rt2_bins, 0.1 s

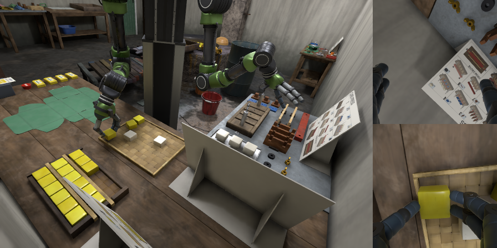R 371 -232 60, 0 0 -100, -78 62 0, 41, tips 0 -30 145, 12 29 146, -12 28 147. L 416 547 287, 61 56 -56, -77 25 -59, 126, tips 0 75 145, 12 -74 147, -12 -74 147. Base. Camera 1061 21 622, -80 12 -58, 7 99 11

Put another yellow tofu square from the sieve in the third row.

0 145 129 135 128 128 127 202 128 128 128 128 128 128 128 128 128 128 128 128 128 128 128 0 128 128 128 128 128 128 128 128 128 128 128 128
